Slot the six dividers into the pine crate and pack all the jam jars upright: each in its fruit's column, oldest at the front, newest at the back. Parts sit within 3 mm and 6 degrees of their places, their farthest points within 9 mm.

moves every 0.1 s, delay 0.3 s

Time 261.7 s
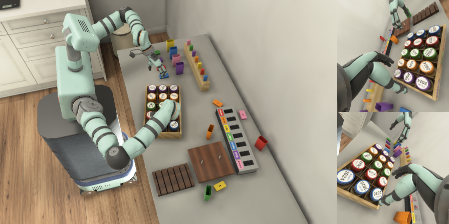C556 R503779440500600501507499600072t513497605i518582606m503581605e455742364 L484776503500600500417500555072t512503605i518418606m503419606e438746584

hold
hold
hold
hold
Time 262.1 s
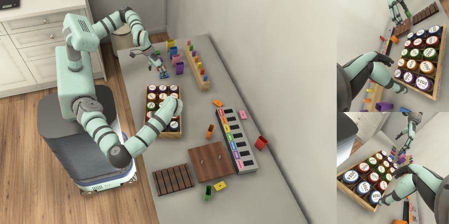C556 R501776441500600500497500600072t513497605i518582606m503581605e456742365 L484776503500600500417500555072t512503605i518418606m503419606e438746584

hold
hold
hold
hold
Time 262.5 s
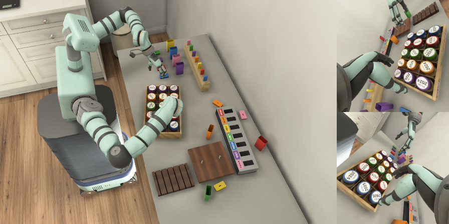C556 R501776440500600500497500600072t513497605i518582606m503581605e456742365 L484776503500600500417500555072t512503605i518418606m503419606e438746584

hold
hold
hold
hold
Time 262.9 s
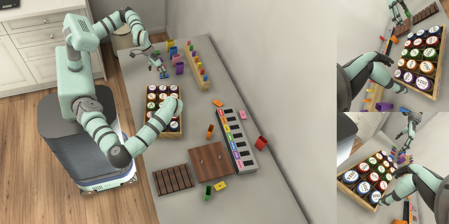C556 R501776441500600500497500600072t513497605i518582606m503581605e456742365 L484776503500600500417500555072t512503605i518418606m503419606e438746584

done
